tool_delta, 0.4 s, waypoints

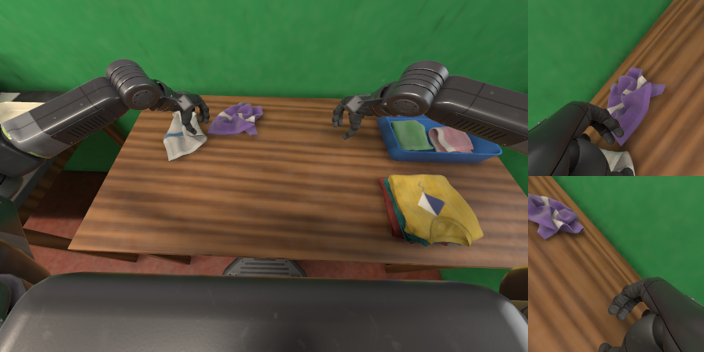R 233 407 398, 0 100 0, -24 0 97, 37, tips 15 21 124, 24 73 125, 7 73 125, -10 40 66, -22 39 60. L -206 426 434, 0 100 0, -39 0 -92, 39, tips 15 -20 124, 24 -74 126, 6 -73 125, -10 -40 66, -22 -39 60. Base. Camera 569, 0 86 50, 100 0 0

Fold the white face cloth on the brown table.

R500500501500500501500t500500500i500501500m500501500r500500499l501500498 L500500500500500500501t500500500i500500500m500500500r500500500l500500499 B498602502
